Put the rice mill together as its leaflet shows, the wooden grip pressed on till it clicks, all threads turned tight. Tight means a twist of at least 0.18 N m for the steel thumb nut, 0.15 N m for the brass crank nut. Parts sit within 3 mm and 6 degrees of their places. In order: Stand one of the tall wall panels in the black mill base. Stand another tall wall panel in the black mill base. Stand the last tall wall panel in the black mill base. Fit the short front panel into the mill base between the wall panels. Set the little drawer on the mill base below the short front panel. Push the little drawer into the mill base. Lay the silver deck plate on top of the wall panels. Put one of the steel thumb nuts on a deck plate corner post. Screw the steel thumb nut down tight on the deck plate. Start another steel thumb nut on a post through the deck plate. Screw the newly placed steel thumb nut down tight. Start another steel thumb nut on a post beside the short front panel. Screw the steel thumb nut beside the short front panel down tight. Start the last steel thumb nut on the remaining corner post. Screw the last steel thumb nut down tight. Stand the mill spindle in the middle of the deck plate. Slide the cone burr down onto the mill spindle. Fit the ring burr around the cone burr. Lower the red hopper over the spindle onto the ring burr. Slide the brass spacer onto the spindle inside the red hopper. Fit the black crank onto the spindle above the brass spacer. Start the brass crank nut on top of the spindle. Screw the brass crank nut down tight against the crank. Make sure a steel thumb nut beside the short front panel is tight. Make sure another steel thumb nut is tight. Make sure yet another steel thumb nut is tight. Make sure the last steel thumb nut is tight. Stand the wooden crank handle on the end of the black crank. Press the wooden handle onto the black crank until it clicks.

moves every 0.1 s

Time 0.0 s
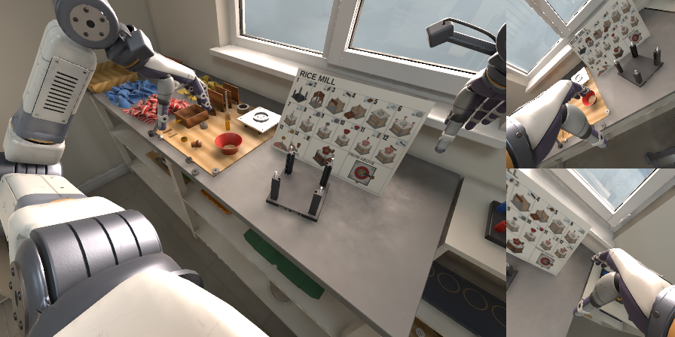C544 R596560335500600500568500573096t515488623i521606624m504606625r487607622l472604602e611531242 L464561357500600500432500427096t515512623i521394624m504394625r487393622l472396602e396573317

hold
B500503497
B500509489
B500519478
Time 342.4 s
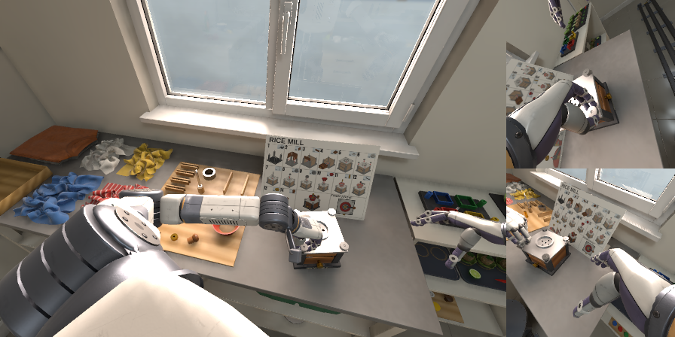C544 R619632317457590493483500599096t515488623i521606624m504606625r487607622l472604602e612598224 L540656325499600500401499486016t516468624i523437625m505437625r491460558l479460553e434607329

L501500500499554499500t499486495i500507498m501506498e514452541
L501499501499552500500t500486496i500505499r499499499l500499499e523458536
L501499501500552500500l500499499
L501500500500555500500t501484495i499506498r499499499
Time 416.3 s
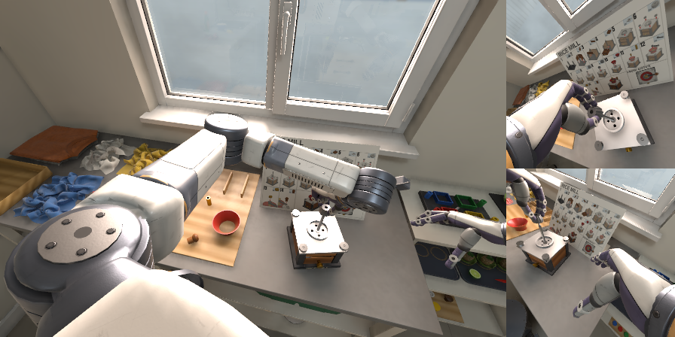C544 R619633317457590493483500599096t515488623i521606624m504606625r487607622l472604602e611598224 L555628342500600500525500403018t515469624i524438625m506435625r490457556l478458551e485573349

L501503499499500501500e506496499
L502504499e506493500
L501505499e505493500
L501506499e503495500
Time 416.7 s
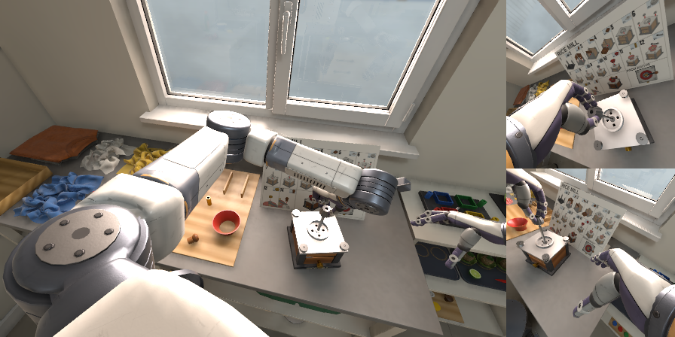C544 R619632317457590493483500599096t515488623i521606624m504606625r487607622l472604602e612598224 L556629341499600499525500403018t515469624i524438625m506435625r490457556l478458551e487571349

L500506500e503494500
hold
hold
Li498505499m501508496
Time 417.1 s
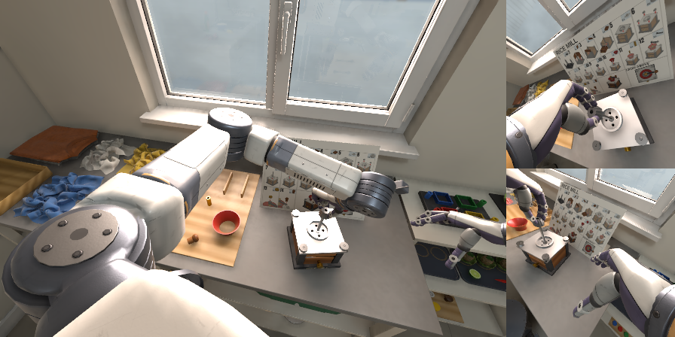C544 R619633317457590493483500599096t515488623i521606624m504606625r487607622l472604602e612598224 L556631341499600499525500403018t515469624i524438625m506435625r490457556l478458551e487570349

hold
hold
L500503500e502497500
L499506500e503495500
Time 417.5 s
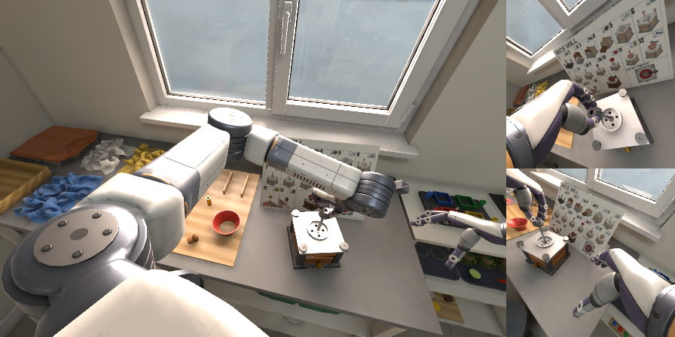C544 R619633317457590493483500599096t515488623i521606624m504606625r487607622l472604602e612598224 L556631341499600499525499403018t515470624i523438625m507436624r490457556l478458551e487570349

L499508500e503495500
L500507499e503495500
L500507499
hold
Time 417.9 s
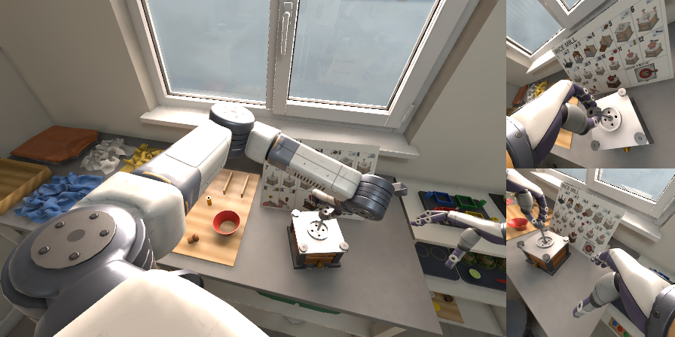C544 R619632317457590493483500599096t515488623i521606624m504606625r487607622l472604602e612598224 L556633342500600500525500403018t515470624i523438625m507436624r490457556l478458551e489567350

hold
L500502501
L499498500t501487496i500503499m499507498
L499493500
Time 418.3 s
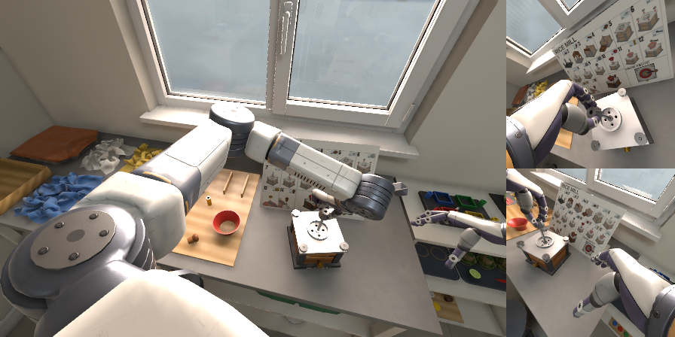C544 R619632317457590493483500599096t515488623i521606624m504606625r487607622l472604602e612598224 L556632341499600499525500403018t515470624i523438625m507436624r490457556l478458551e488567350

L500490500e502488501
L500487500e503484501
L500488500e503483501
hold
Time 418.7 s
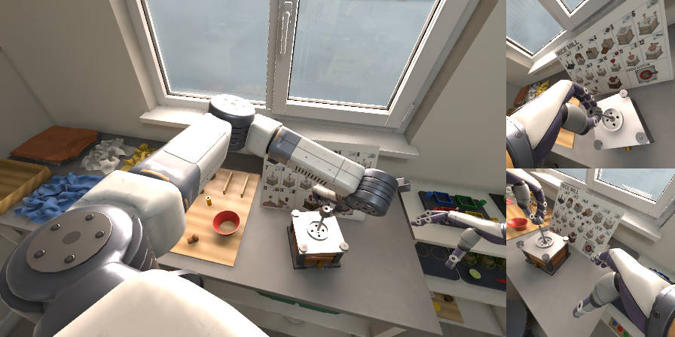C544 R619633317457590493483500599096t515488623i521606624m504606625r487607622l472604602e612598224 L555629341499600499525500403018t515469624i523438625m506435625r490457556l478458551e489563350

L500497500
hold
hold
hold
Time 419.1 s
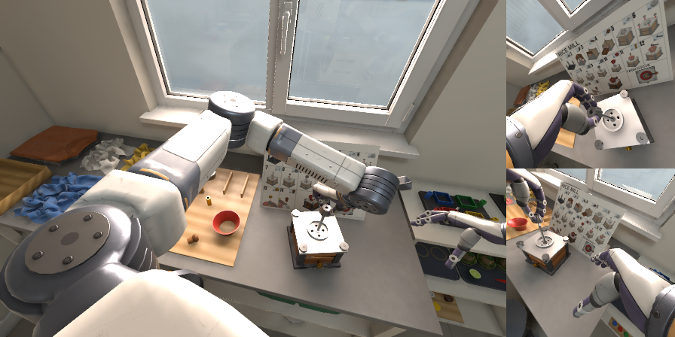C544 R619633317457590493483500599096t515488623i521606624m504606625r487607622l472604602e612598224 L555628341499600499525499403018t515469624i523438625m506435625r490457556l478458551e489561350

L501501500500500502500
L501503501499500503500
L501505501
L500506501
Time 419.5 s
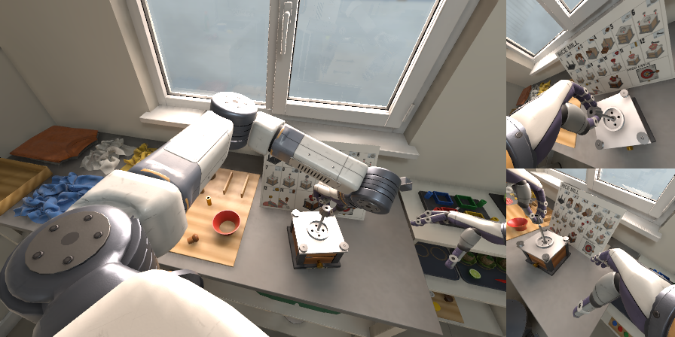C544 R619632317457590493483500599096t515488623i521606624m504606625r487607622l472604602e612598224 L556629342496600498525499403018t515469624i523438625m506435625r490457556l478458551e490562350

L500507500
L500506500
L500504500
hold
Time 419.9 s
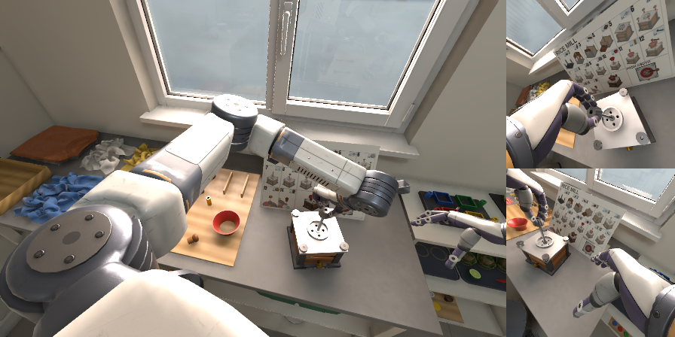C544 R619632317457590493483500599096t515488623i521606624m504606625r487607622l472604602e612598224 L556631342496600498525499403018t515469624i523438625m506435625r490457556l478458551e490563350

hold
hold
L500503500
L500506500
L500508500
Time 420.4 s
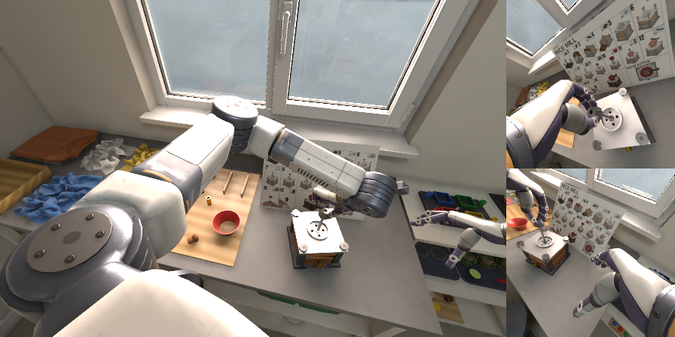C544 R619632317457590493483500599096t515488623i521606624m504606625r487607622l472604602e612598224 L556632342497600498525499403018t515469624i523438625m506435625r490457556l478458551e490564350

L500508500
hold
hold
hold
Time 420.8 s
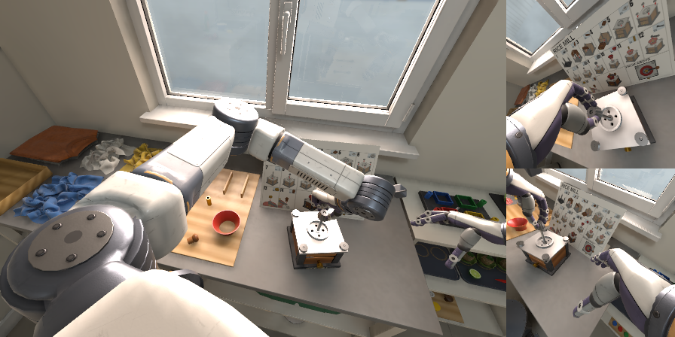C544 R619633317457590493483500599096t515488623i521606624m504606625r487607622l472604602e612598224 L556635342496600498525499403018t515469624i523438625m506435625r490457556l478458551e490565349

L500511500
L500522500
L500533500e504515496
L500534500e506515495
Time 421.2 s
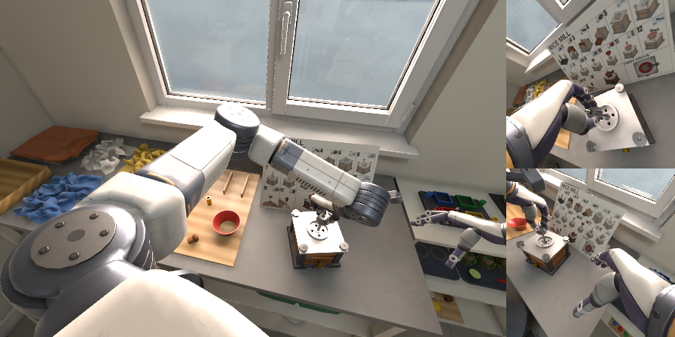C544 R619632317457590493483500599096t515488623i521606624m504606625r487607622l472604602e612598224 L556641342496600498525499403018t515469624i523438625m506435625r490457556l478458551e491569348

L500531500t500493498i499502500m500507498
L500525500
L500517500t500492498
L500513500
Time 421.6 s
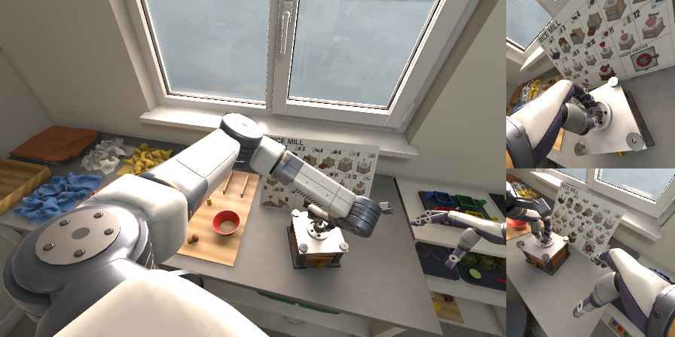C544 R619632317457590493483500599096t515488623i521606624m504606625r487607622l472604602e612598224 L556652342496600498525499403019t515470624i523437625m506435625r490457556l478458551e492574347

L500507500
L500503500
hold
hold
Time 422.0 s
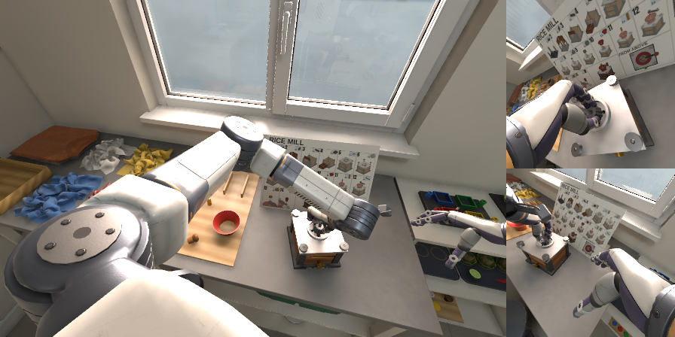C544 R619632317457590493483500599096t515488623i521606624m504606625r487607622l472604602e612598224 L556653342497600499525499403018t515470624i523438625m506436625r490457556l478458551e493575347

Lt500496499i500501500m500503499
Lt500499500i500500501m500501500
Lt500502500i500498500m500498500
L500498500t500504500i500496500m500496500
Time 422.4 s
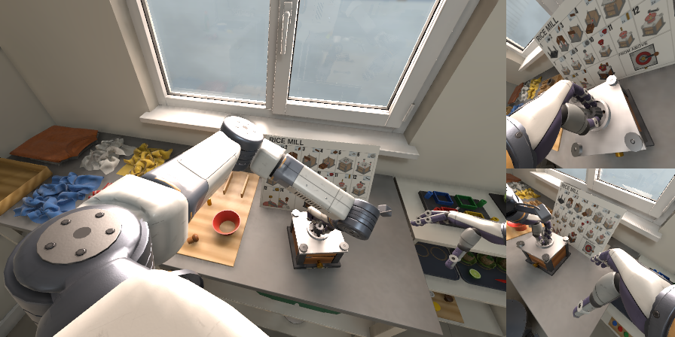C544 R619632317457590493483500599096t515488623i521606624m504606625r487607622l472604602e612598224 L556653342497600498525499403021t515472624i523437626m506435625r490457556l478458551e492575347

L500487500t500510500i500488499m500489500r500501502l500501501
L500471500t500522500i500477500m500478500r500503503l501503503
L500454500t500526500i500473500m500475500r500502506l501502505e496474507
L499444501t500519500r500501504e494469508
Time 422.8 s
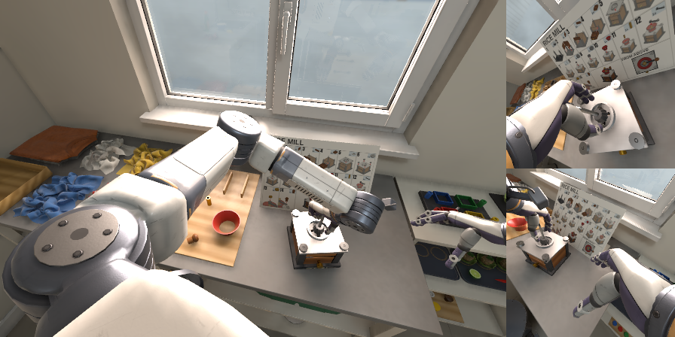C544 R619632317457590493483500599096t515488623i521606624m504606625r487607622l472604602e612598224 L556647342497600498525499403053t515487625i523419626m506418625r490459558l479460553e491570348

L492446507m500492500r500500503l500500502e487469509
L482457515i501498500r500500502l500500502
L469481526500499500500
L459503534r500500502l500500502
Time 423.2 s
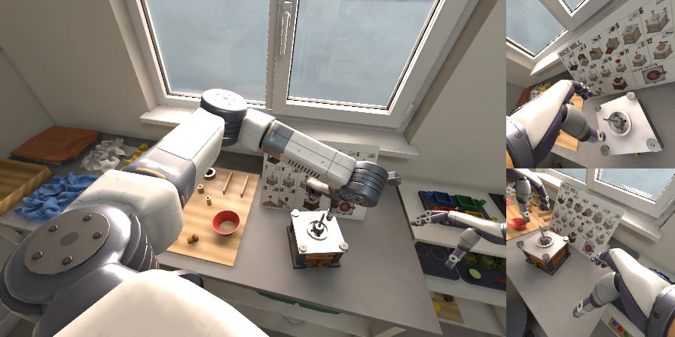C544 R618633317457590493483500599096t515488623i521606624m504606625r487607622l472604602e611598224 L550628347497600499525499403080t515501625i524405626m506406625r491460563l479461557e482561352

L453518539r500500502l500500502e447501508
L453520540500500499500e446499505
L453520539r500500502e448499502
L454519538l501500501e450500499
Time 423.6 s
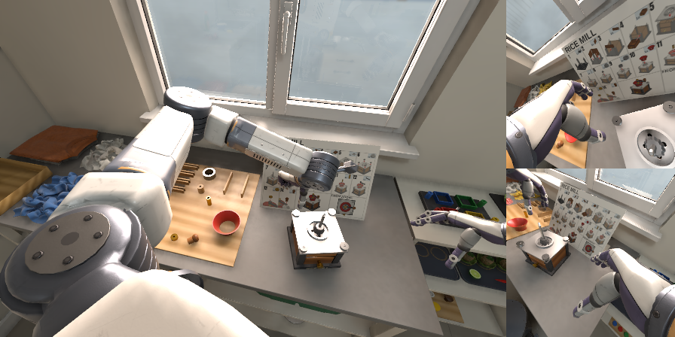C544 R619632317457590493483500599096t515488623i521606624m504606625r487607622l472604602e612598224 L532634362498600498526499403080t515501625i524406626m506406625r491460565l478461559e463561354

L454519538501499500500
L453519539
L453520538
L453519539e462499491
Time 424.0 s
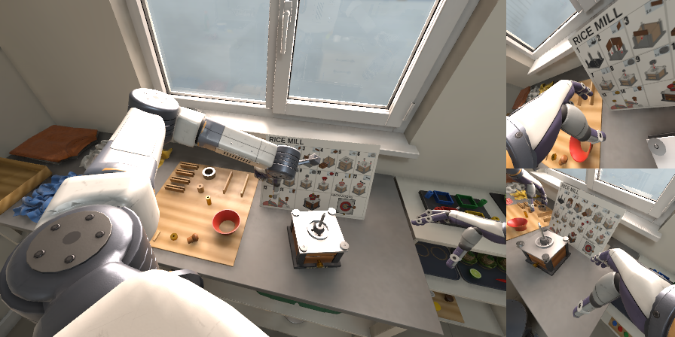C544 R619632317457590493483500599096t515488623i521606624m504606625r487607622l472604602e612598224 L514641376498600499527500404080t515501625i524406626m506406625r491460566l479461560e445561352

L453519539e465499490
L454519539501500499500e469499490
L454520538e472501490
L454519538500499499500e477501491
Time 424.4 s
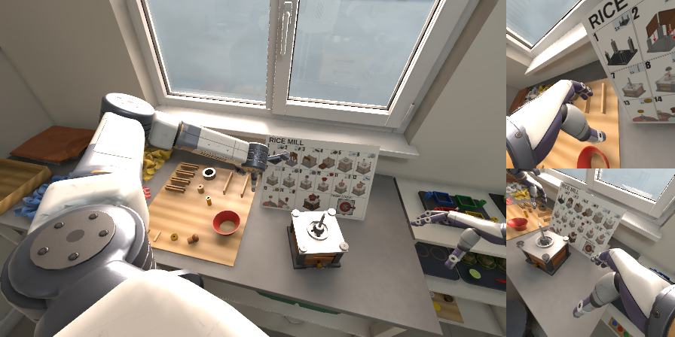C544 R619633317457590493483500599096t515488623i521606624m504606625r487607622l472604602e612598224 L497650392498600499527500404080t515501625i524406626m506406625r491460566l479461560e433562349

L454518538e481501492
L453519539e485502493
L454519538e490503495
L453519539501499499500e493504496
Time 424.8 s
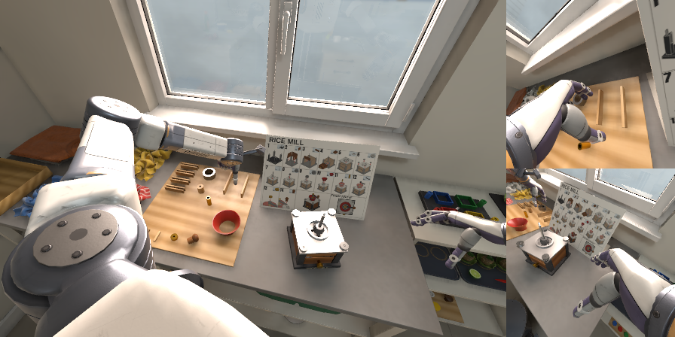C544 R619632317457590493483500599096t515488623i521606624m504606625r487607622l472604602e612598224 L479657406499600499527499404080t515501625i524406626m506406625r491460566l479461560e427562346

L454519538e497506498
L454519538e502507500
L454519538
L456518537
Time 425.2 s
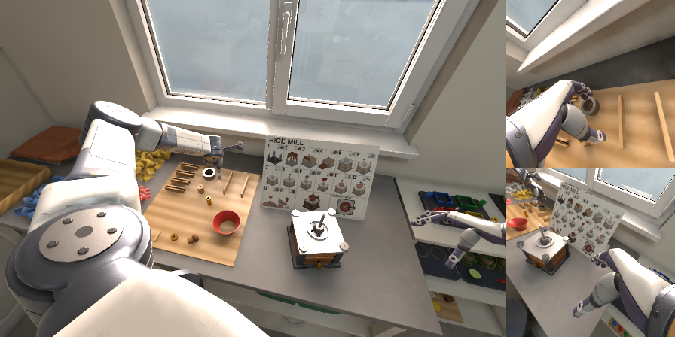C544 R619633317457590493483500599096t515488623i521606624m504606625r487607622l472604602e612598224 L461664421500600499528499404080t515501625i524406626m506406625r491460566l479461560e427565346

L463516531
L473511524
L486506513
L494502505501499500500
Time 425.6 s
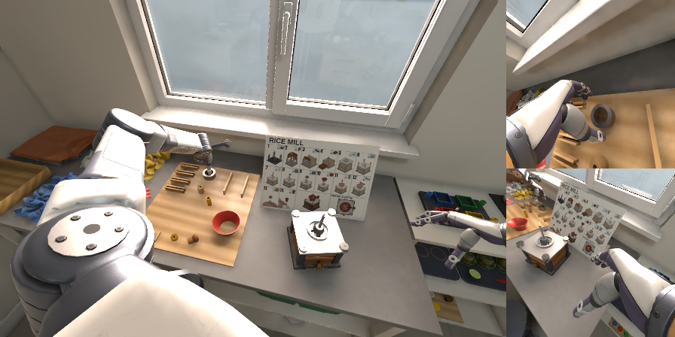C544 R619633317457590493483500599096t515488623i521606624m504606625r487607622l472604602e612598224 L450669431500600499528499404080t515501625i524406626m506406625r491460566l479461560e431570346

hold
hold
hold
L500508499
